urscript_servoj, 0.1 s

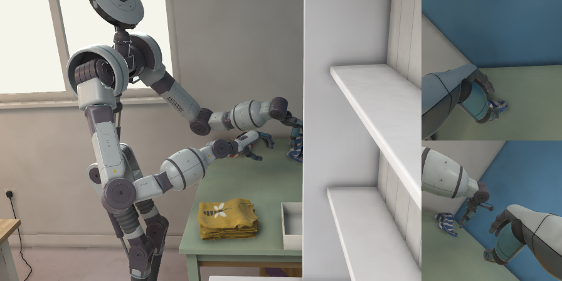R joints 29 32 -45 114 12 -21 23, 630 60 959, 53 48 -70, 52 48 71, 46, tips 21 25 153, 30 91 154, 6 91 154. L joints 39 22 -18 89 -8 -92 62, 769 357 878, 3 4 -100, -61 -79 -5, 41, tips 21 -27 153, 30 -88 155, 6 -89 154. Torso joints 550. Base. Camera 907 -1690 1685, -26 90 -35, 96 26 -7
servoj([0.5139, 0.5569, -0.7809, 1.9839, 0.2163, -0.3703, 0.4043]) # right
rq_move(157) # right
set_thumb([0.021, 0.025, 0.153]) # right
set_index([0.030, 0.091, 0.154]) # right
set_middle([0.006, 0.091, 0.154]) # right
servoj([0.6844, 0.3853, -0.3208, 1.5448, -0.1339, -1.6030, 1.0906]) # left
rq_move(166) # left
set_thumb([0.021, -0.027, 0.153]) # left
set_index([0.030, -0.088, 0.155]) # left
set_middle([0.006, -0.089, 0.154]) # left
set_torso([0.550])
set_base([0.000, 0.000, 0.0000])

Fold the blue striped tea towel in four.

rq_move(156) # right
set_thumb([0.022, 0.024, 0.153]) # right
servoj([0.6764, 0.3692, -0.3074, 1.4771, -0.1200, -1.5650, 1.1124]) # left
set_index([0.030, -0.089, 0.155]) # left
set_base([0.000, 0.000, -0.0001])
